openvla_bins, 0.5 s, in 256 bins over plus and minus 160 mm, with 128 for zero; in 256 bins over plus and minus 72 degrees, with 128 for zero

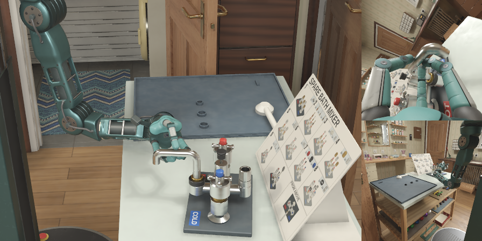R -14 89 1525, 26 52 -81, 0 84 54, 15, tips 0 -29 151, 8 5 152, -8 4 146. Base. Camera 956, -1 -88 -48

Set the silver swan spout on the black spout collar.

138 119 139 127 127 135 82 128 125 129 147 139 128 117 134 133 128 128 128
